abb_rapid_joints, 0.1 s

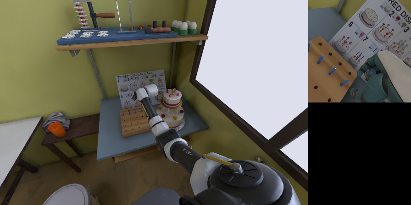R joints 42 10 67 10 -68 -3, 660 -312 130, 6 0 -100, 100 -2 6, 16, tips 15 25 124, 15 69 126, 7 43 74, -10 40 66, -22 39 60. Torso joints 436. Base. Head -32 40. Camera 66 -49 699, 65 -40 -65, -53 -85 0
MoveAbsJ [41.6,9.6,66.7,9.6,-67.8,-2.8], vmax, fine, tool0;
g_MoveTo 16.4;
Set_thumb [14.7,24.7,124.1];
Set_index [15.5,69.0,125.7];
Set_middle [6.6,43.2,73.9];
Set_ring [-9.9,39.9,65.8];
Set_little [-21.6,38.7,59.6];
Set_torso [436.3];
Set_base [0.0,0.0,0.0];
Set_head [-32.0,40.1];

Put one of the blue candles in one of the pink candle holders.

MoveAbsJ [41.7,7.8,62.8,5.9,-63.5,0.2], vmax, fine, tool0;
g_MoveTo 16.2;
Set_thumb [14.6,24.8,124.1];
Set_index [15.5,69.1,125.8];
Set_middle [6.6,43.3,73.8];
Set_ring [-10.0,39.9,65.8];
Set_little [-21.3,38.7,59.5];
